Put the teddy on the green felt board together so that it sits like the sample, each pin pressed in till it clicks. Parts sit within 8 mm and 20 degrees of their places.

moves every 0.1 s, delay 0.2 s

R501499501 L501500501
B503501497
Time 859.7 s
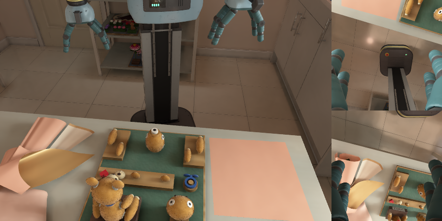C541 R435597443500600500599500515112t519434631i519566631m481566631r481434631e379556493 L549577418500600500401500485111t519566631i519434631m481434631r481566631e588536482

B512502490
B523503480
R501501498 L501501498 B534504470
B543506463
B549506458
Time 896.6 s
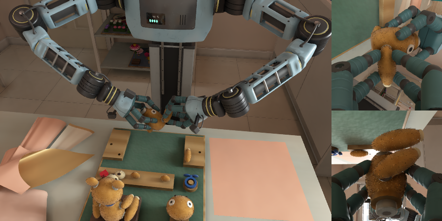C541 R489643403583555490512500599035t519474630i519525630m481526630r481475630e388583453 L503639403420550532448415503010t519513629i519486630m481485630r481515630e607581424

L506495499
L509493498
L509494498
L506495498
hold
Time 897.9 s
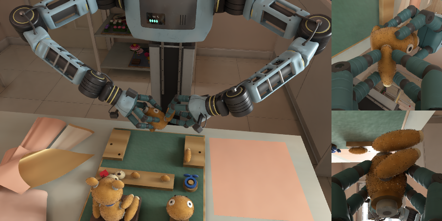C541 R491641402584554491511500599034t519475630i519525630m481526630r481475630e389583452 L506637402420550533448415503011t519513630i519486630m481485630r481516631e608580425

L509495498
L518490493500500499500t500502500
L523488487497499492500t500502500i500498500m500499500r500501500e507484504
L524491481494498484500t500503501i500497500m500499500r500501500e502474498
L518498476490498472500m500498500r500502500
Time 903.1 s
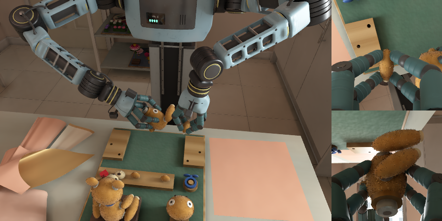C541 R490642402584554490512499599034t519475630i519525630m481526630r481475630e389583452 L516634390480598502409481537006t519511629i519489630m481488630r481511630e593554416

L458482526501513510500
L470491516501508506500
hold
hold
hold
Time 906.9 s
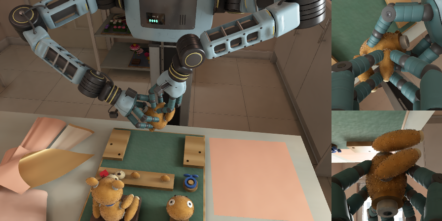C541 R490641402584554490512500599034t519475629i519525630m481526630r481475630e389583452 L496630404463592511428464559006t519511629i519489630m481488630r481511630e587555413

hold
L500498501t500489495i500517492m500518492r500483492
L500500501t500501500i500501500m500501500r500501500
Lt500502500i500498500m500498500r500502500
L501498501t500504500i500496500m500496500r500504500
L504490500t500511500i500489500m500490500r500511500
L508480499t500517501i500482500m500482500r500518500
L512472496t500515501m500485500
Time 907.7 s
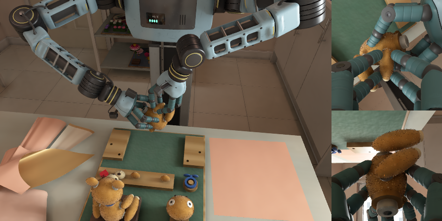C541 R490642402584554490512499599034t519475629i519525630m481526630r481475630e389583452 L496630404463592511428464559011t519514630i519486630m481485630r481513630e587555413

R501499501500500502500 L516469491500498499500i500490500m500490500r500510500
R502501497501500509500 L519479475500493495500
R503504493502499517500 L522494458500488491500
R503506487504499526500 L523508442500483487500e485497494
R503508484504499532500 L524517433500480485500e474499489
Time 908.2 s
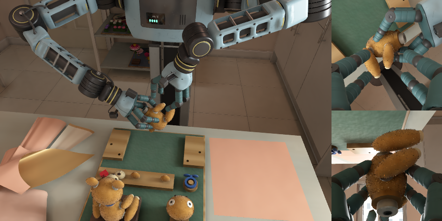C541 R490642402582556491512499599034t519475629i519525630m481526630r481475630e389582451 L500621401464593510426465557045t519531631i519470631m481469631r481530631e592552416

R502509482504499536500 L524522428499479483500i500499500
R501510482504499537500 L524524427499478483500
R501511481504499538500 L524525427498478483500
R502513482504499536500e566473464 L524529429498479483500
R503519486503499528500 L521539438498482485500
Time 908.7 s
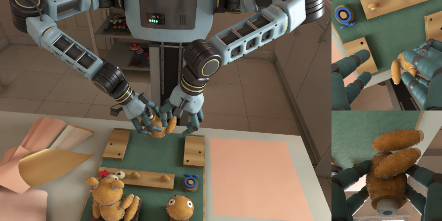C541 R491646397559581496510498599034t519475629i519525630m481526630r481475630e403566435 L509626378478597505411478539045t519531631i519469631m481469631r481531631e584552412

R502524492502500519500 L517549450498485488500
R501520497 L510551467498490492500
L505547483
L502532494
L501518499498499499500
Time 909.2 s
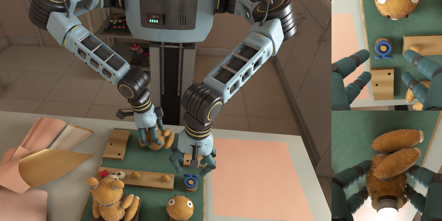C541 R491654391523597501510497599034t519475629i519525630m481526630r481475630e422561425 L518642352498600502401497514046t519531631i519469631m481469631r481531631e567563407

hold
hold
hold
hold
R500500501t499516495i500473489m500473489r500526490 L499512501
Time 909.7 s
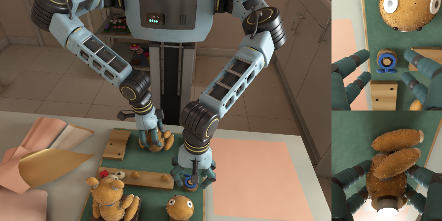C541 R491655391521598500510497599034t519475629i519525630m481526630r481475630e423561425 L518650350500600500401500512046t519531631i519469631m481469631r481531631e564568407

Rt500506499i500490498m500490498r500509498 L498524500
Rt500499500i500501500m500501500r500499500 L498531500
Rt500497500i500503500m500503500r500497500 L499528500
Rt500495500i500505500m500505500r500496500 L500519501
Rt499492501i500507500m500507500r500492500
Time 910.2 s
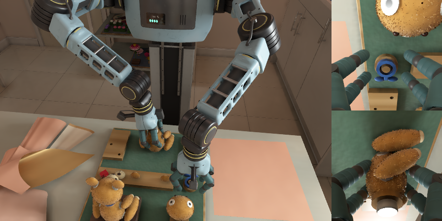C541 R491655391521598500510497599038t520473630i519527631m481528631r481474630e423562425 L518657350500600500401500512046t519531631i519469631m481469631r481531631e561572407

Rt499492501i500507500r500492500
Rt499496501i500504500m500504500
Rm500501500r500498500
hold
Lm500509500r500492500
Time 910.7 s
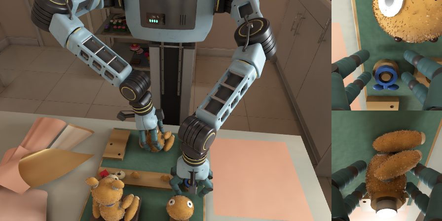C541 R491655391521598500510497599053t519465631i519534631m481535631r481465630e423562425 L518661350500600500401500512046t519531631i519469631m481469631r481531631e560576407

Lm500507501r500493501
Lm500511499r500489499
Rr500500501 Lm500511498r500489498
Lm500514496r500487497
Lm500513497r500486496
hold
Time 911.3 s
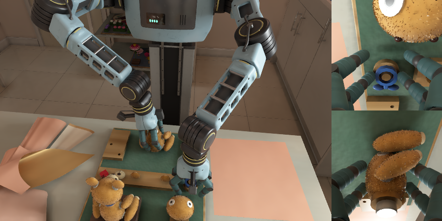C541 R491655391521598500510497599053t518465631i519534631m481535631r481465631e423562425 L518661350500600500401500512046t519531631i519469631m481476631r481524631e560576407

hold
hold
hold
R497486501
R494472501
R491457501
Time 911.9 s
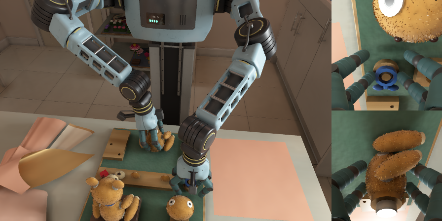C541 R491655391521598500510497599053t518465631i519534631m481535631r481465631e423562425 L518661350500600500401500512046t519531631i519469631m481476631r481523631e560576407

R488449501500499500500 L500498501
R482445498499495502500 L500492501
R473447493498490506500 L500486501
R461460486496479511500 L500480502
R449475479495470516500 L499477503
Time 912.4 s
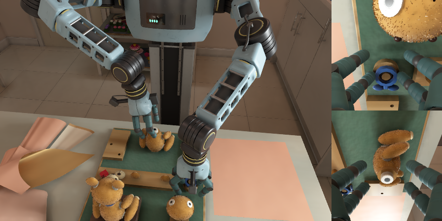C541 R486638391521598500508498600053t518465631i519534631m481535631r481465631e417554428 L518660350500600500401500512046t519531631i519469631m481476631r481523631e560575407

R440488473494463520500 L494471511
R436495469493460522500e498495503 L488463520e510470500
R437503465493459522500e501498500 L480455533
R443512462493461521500 L472450545
R459528458494470517500 L467451554
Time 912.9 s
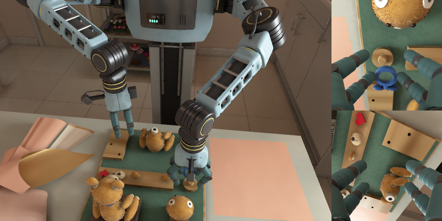C541 R466630381500600496467503594053t518465631i519534631m481534631r481465631e413549432 L515649353500600500401500512046t519531631i519469631m481476631r481523631e563568407

R476540456496480512500 L462455559
R491544460497489507500 L459466561
R500539468 L458476560
R503527480 L462486555
L468492546
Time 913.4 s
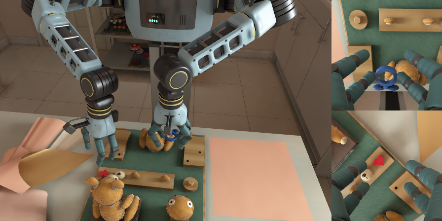C541 R453642365485598489438499578053t518465631i519534631m481534631r481465631e418555428 L502632373500600499401500512046t519531631i519469631m481476631r481523631e566553409

L478496531
hold
hold
hold
hold
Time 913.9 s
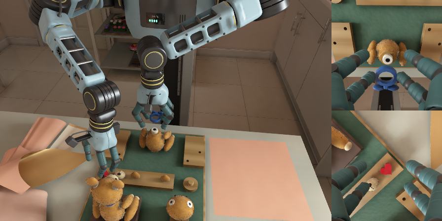C541 R453647361484598487437500578053t518465631i519534631m481534631r481465631e422560425 L491630387500600500401500512046t519531631i519469631m481476631r481523631e560548410

hold
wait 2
R499508499t500505500i500495500m500495500r500505500 L500509501500501500500
R498516497 L500518500500502500500
R497521496t500505500r500505500 L499527500500503500500e492513497
R496521497t500505500i500496500m500495500r500505500 L499530500
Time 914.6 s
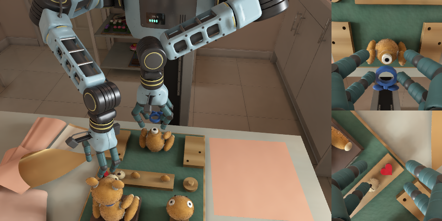C541 R453648361484598487437500578049t518467631i519533631m481533631r481467631e422561425 L491631387500600500401500512046t519531631i519469631m481476631r481523631e560549410

R496519498t500505500i500496500m500495500r500505500 L499529501
R497517499i500496500r500505500 L500524501
R498512499t500505499i500492499m500492499r500509498 L500516501
Rt500501500i500498500m500498500r500502500
R500502501t500506499i500492499m500492499r500509498
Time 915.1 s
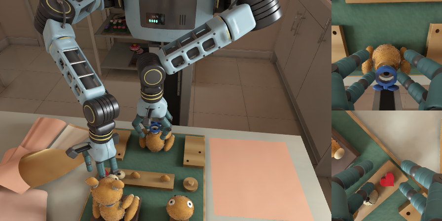C541 R452656359484598487437500578036t518474631i519527631m481526631r481474631e424566424 L491642387500600500401500515046t519531631i519469631m481476631r481523631e557554409

Rt500499501i500501501m500502501r500498501
hold
hold
Rm500502500
hold
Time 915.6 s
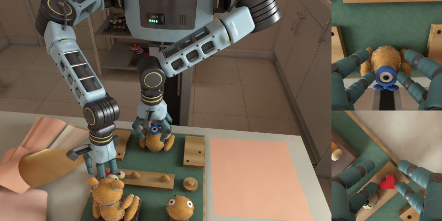C541 R452657359484598487437500578030t518476631i519523631m481523631r481478631e424567424 L491643387500600500401500515046t519531631i519469631m481476631r481523631e557555408

Ri500501500 Lm500493500r500509500
Lm500490500r500510500
Lm500490500r500510500
Lm500494500
Lm500501500r500501500
Lr500498500
Lm500503500
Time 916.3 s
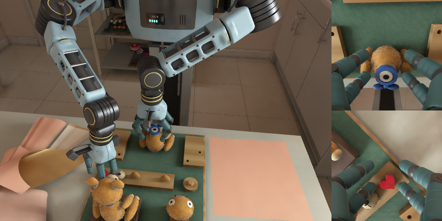C541 R452657359484598487437500578034t518475631i519525631m481525631r481475631e424567424 L491643387500600500401500515046t519531631i519469631m481467631r481532631e557555408

Lm500502500
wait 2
Rm500494502r500507501
Rm500488498r500513497
Rm500488498r500513497
Rm500486496r500514496
Rm500486495r500513495
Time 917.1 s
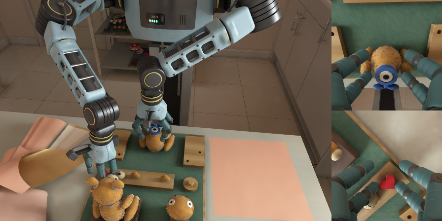C541 R452657359484598487437500578034t518475631i519525631m481519631r481483631e424567424 L491643387500600500401500515046t519531631i519469631m481470631r481530631e557555408

Rm500486495r500513495
Rm500487494r500513494
Rm500487494
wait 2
R500494501 L501490501t500512500i500488500m500487500r500513500
R500487501 L501480500t500516500i500484500m500483500r500517500
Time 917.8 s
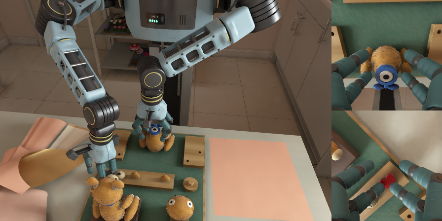C541 R452657359484598487437500578034t518475631i519525631m481512629r481489629e424567424 L491643387500600500401500515046t519531631i519469631m481470631r481530631e557555408

R500481501 L504472494498500501500
R501478502499499500500 L507471485496500501500
R501477508497493498500 L514479467492500501500
R501478514493486495500 L521489451489499501500
R501482523489477492500 L526497439486499502500
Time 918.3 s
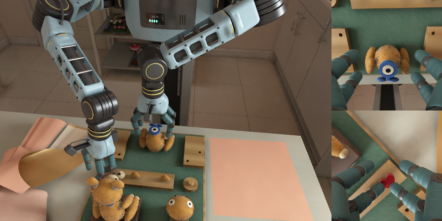C541 R452652359484598486437500577034t518475631i519525631m481512629r481489629e423565424 L492635384499600498401499515076t519546631i519454631m481454631r481546631e559552409

R502485530486471489500e445488532 L528501434485499502500
R503486535484466488500e441495539 L529502433484499502500
R504487537483464487500e442503544 L530503432483499502500
R505487537483463487500e444513549 L529505433483499502500
R505488537483463487500 L528509436484499502500
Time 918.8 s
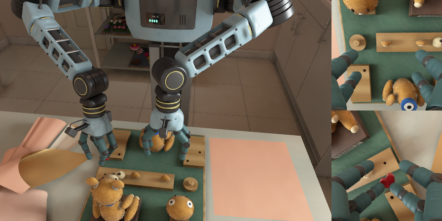C541 R452646367500596471418517555034t518475631i519525631m481512629r481489629e407558433 L500634362497598483401499514077t519547631i519453631m481453631r481547631e564552409

R504488536483463487500 L522516451487499501500
R503488536482463487500e461520555 L515522468491499501500
R503489536482463487500e468522553 L508519484
R502489535482463487500 L504512493
R502489534482464487500
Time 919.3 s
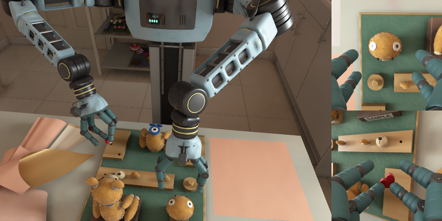C541 R454641380534584458408539504034t518475631i519525631m481512629r481489629e387563453 L510638340496594465401500512077t519547631i519453631m481453631r481547631e565558408

R502489531482465487500
R502490526484470488500
R502491521487475490500
R502494514492484493500
hold
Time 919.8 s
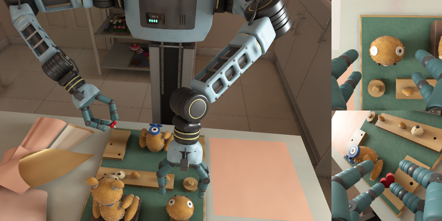C541 R456636394567566466428548450034t518475631i519525631m481512629r481489629e379571471 L510642338495593463401500512077t519547631i519453631m481453631r481547631e564561407

R501498503498496498500
hold
hold
hold
hold
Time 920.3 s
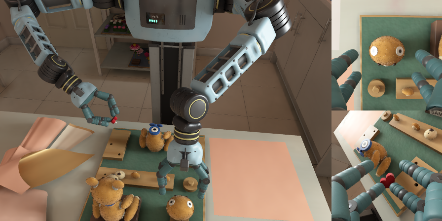C541 R456635396574560470436548440034t518475631i519525631m481512629r481489629e378573474 L510642338495593463401500512077t519547631i519453631m481453631r481547631e564561407

hold
hold
R502500501
hold
hold
R502499501
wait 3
L500509497
L499519492
L499528489
L499531488
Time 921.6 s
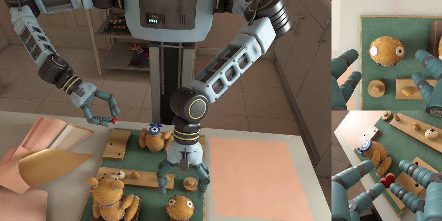C541 R456635396574560470436548440034t518475631i519525631m481512629r481489629e378573473 L510642337495593463401500512077t519547631i519453631m481453631r481547631e564561407

L499527489
L500522492
L500513496
L501507499
hold
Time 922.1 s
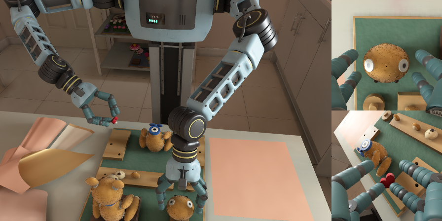C541 R456635396574560470436548440034t518475631i519525631m481512629r481489629e378573473 L510652333495593463401500512077t519547631i519453631m481453631r481547631e558571407

hold
hold
hold
Lt500487500i500513500m500511500r500488500
hold
Lt500488500i500513500m500511500r500488500
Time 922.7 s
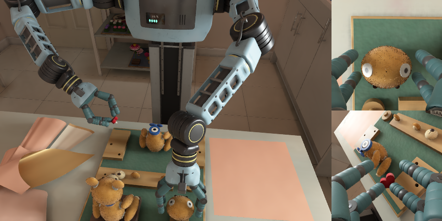C541 R456635396574560470436548440034t518475631i519525631m481512629r481489629e378573473 L509654332495593463401500512077t519547631i519453631m481453631r481547631e557572407

Lt500489500i500512500m500511500r500488500
Lt500495500i500505500m500511500r500494500
Li500507499m500507499r500493499
Lt500486497i500523495m500523495r500478495
Lt500476493i500536488m500536488r500464488
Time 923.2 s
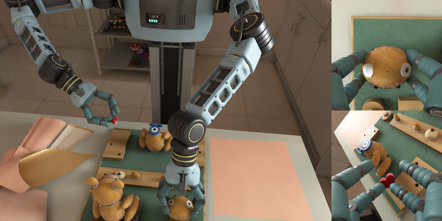C541 R456635396574560470436548440034t518475631i519525631m481512629r481489629e378573473 L509654332495593463401500512051t519533631i519466631m481464632r481535631e557572407

L501495501t500473491i500539485m500540485r500460485
L501489501m500538486
L501482501t499475492r500462486
L501478501
L500474506
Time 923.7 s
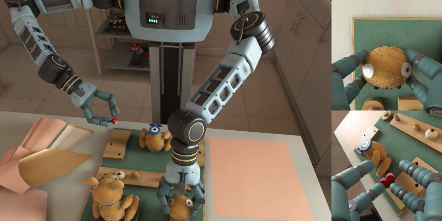C541 R456635396574560470436548440034t518475631i519525631m481512629r481489629e378573473 L509653332495593463401500512046t520531630i519468631m481467631r481532631e557572407

L498470514e509472501
L493465529500501500500e513463502
L488462548
L484461563500502500500
L482461573
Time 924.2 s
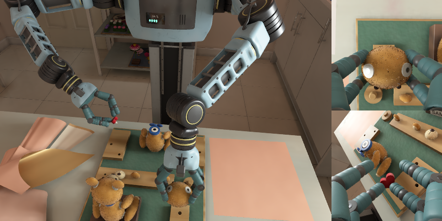C541 R456635396574560470436548440034t518475631i519525631m481512629r481489629e378573473 L508642337495593463401500512046t520531630i519468631m481467631r481532631e561563407

L480464578501502500500
L479469580
L478477582e496466513
L478486583e488471512
L479493577e483477510
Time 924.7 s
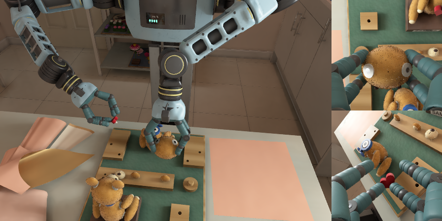C541 R456635397574560470436548440034t518475631i519525631m481512629r481489629e378573473 L500628364494592462401499515046t520531630i519468631m481467631r481532631e567545411

L482499566e482485508
L488501549
L494502530
hold
hold
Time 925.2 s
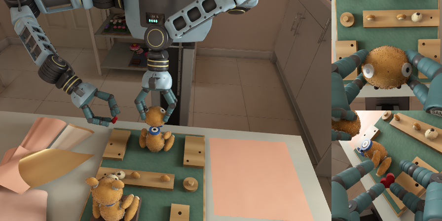C541 R456635397574560470436548440034t518475631i519525631m481512629r481489629e378573473 L492626390494592462401500515046t520531630i519468631m481467631r481532631e561536415

L500500502
hold
hold
L500507500500502501500
L500515500
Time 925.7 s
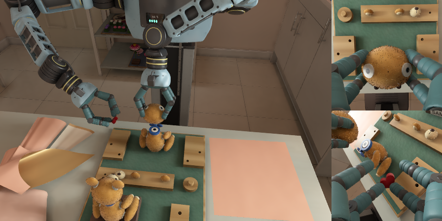C541 R456635396574560470436548440034t518475631i519525631m481512629r481489629e378573473 L492626392494593463401500515046t520531630i519468631m481467631r481532631e560535416

L501518500500502502500
L501517500
L501514501500501501500
L501513501
L501509501
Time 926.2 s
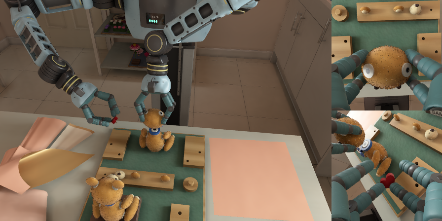C541 R456635396574560470436548440034t518475631i519525631m481512629r481489629e378573473 L491631392492593463401498517046t520531630i519468631m481467631r481532631e560538414

hold
hold
hold
hold
L501505501i501537485m501537486r501463485
L501508501i501537485m501537486r501463485
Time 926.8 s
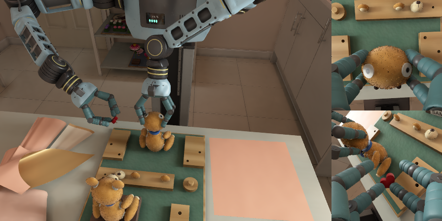C541 R456635396574560470436548440034t518475631i519525631m481512629r481489629e378573473 L491634392492593463401498517046t520531630i519468631m481467631r481532631e559539414

L501511501i501537485m501537486r501463485
L502512501i501537485m501537486r501463486
L502511501i501538485m501537486r501463486
Li501538485m501537486r501463486
L501502501
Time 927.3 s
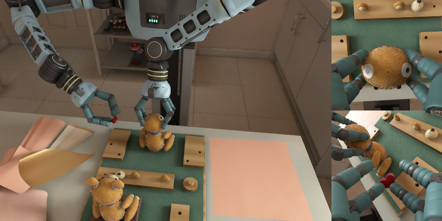C541 R456635397574560470436548440034t518475631i519525631m481512629r481489629e378573473 L491636392492592463401498517046t520531630i519468630m481467631r481532631e558540413

L501498501
L501497501
hold
hold
hold
hold
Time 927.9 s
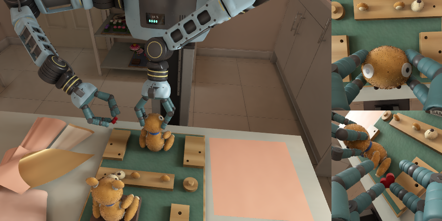C541 R456635396574560470436548440034t518475631i519525631m481512629r481489629e378573473 L491636392492593463401498517046t520531630i519468630m481467631r481532631e558540413

hold
L502490502500499500500
L503483503501497501500
L506484502504490503500e509492503
L509491500507483505500
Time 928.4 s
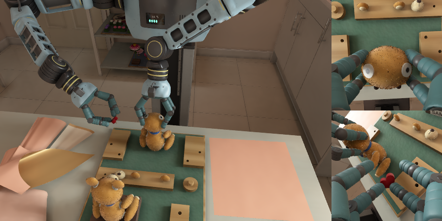C541 R456635396574560470436548440034t518475631i519525631m481512629r481489629e378573473 L491635392492593464401498517046t520531630i519468630m481467631r481532631e559540413

L512497497510475507500
L514501496512470508500
L516502495513467509500
L516503496514466509500
L516503496514466509500
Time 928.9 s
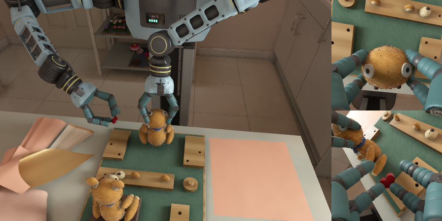C541 R456635396574560470436548440034t518475631i519525631m481512629r481489629e378573473 L494631392493595471401491494046t520531630i519468630m481467631r481532631e563539414

L516503496514466509500
L517503496513466509500
R503499501 L517502495513466509500
R516496499 L517503496513466509500e522508501
R533492496 L516503496514466509500e522508502
